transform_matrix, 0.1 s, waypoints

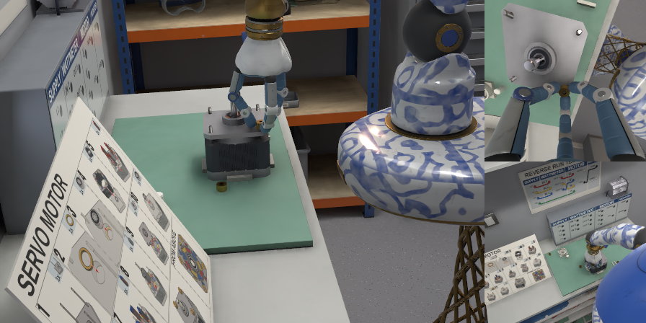R 363 45 113, 5 -4 -100, -95 31 -6, 16, tips 0 -18 147, 13 7 147, -13 8 147. Base. Camera 451 1180 583, -4 -90 -43, -100 7 -5
matrix: -0.313 -0.948 0.051 0.363 -0.949 0.312 -0.037 0.045 0.019 -0.060 -0.998 0.113; gripper: 0.016; thumb: 0.000 -0.018 0.147; index: 0.013 0.007 0.147; middle: -0.013 0.008 0.147
base: 0.000 0.000 0.000

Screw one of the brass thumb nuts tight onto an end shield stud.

matrix: -0.502 -0.864 0.048 0.362 -0.865 0.501 -0.037 0.045 0.009 -0.060 -0.998 0.113; gripper: 0.013; thumb: 0.000 -0.015 0.146; index: 0.011 0.006 0.145; middle: -0.010 0.006 0.146
